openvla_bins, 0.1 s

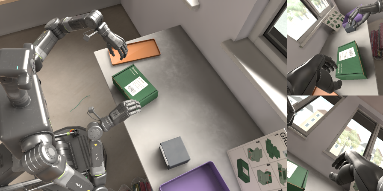R -41 50 991, 72 -15 67, 44 -66 -61, 17, tips 15 30 125, 21 63 125, 4 63 125, -12 64 122, -27 66 109. L -143 -217 1124, 7 53 85, -88 -37 30, 37, tips 15 -21 124, 21 -73 125, 4 -73 125, -12 -73 121, -28 -75 109. Base. Camera 1817, 1 -50 -87

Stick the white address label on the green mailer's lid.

done
